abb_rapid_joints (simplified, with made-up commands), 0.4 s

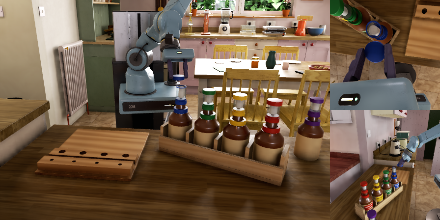R joints -69 36 -78 121 65 39 112, 553 86 253, 56 1 -83, 5 -100 1, 39. Torso joints 469. Base. Camera 1453 -63 464, -93 13 -35, 13 99 1
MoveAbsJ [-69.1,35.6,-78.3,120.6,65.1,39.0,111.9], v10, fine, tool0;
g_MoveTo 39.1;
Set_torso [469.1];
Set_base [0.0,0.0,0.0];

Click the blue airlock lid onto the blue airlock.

MoveAbsJ [-63.9,38.6,-74.9,115.7,65.1,41.3,112.4], v80, fine, tool0;
g_MoveTo 30.3;
Set_base [-0.1,0.0,0.0];
